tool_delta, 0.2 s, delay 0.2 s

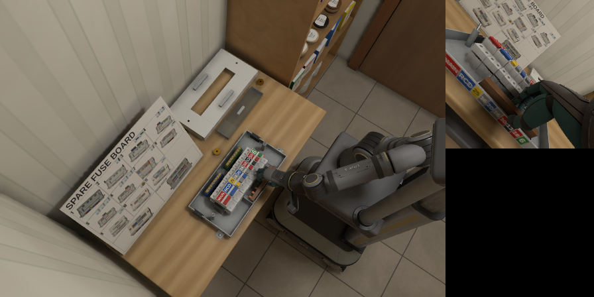R 175 1245 377, -13 99 11, -82 -17 55, 19, tips 13 23 105, 20 55 105, 5 53 105. Base. Camera 1290, 2 93 37, 100 -3 0

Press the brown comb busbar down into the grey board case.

R500504476503504472502t500500500i500500500m501504500
